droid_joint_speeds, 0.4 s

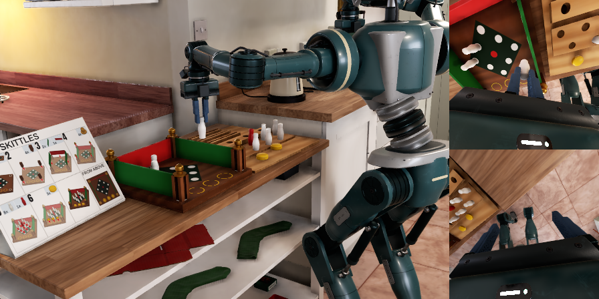R joints 120 41 -93 109 -63 98 -111, 389 -150 1049, 0 0 -100, 0 -100 0, 110. L joints 81 107 -77 111 -86 94 -1, 279 528 912, 0 0 -100, -9 -100 0, 16. Torso joints 309. Base. Camera -1144 1167 1295, 85 -43 -30, -46 -89 -4

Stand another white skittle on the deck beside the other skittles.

[0.01, 0.00, 0.00, -0.01, 0.01, 0.01, 0.00, 0.00, -0.09, 0.29, -0.10, -0.50, 0.02, -0.16, -0.75, 0.91, -0.004, 0.000, 0.000, 0.000]
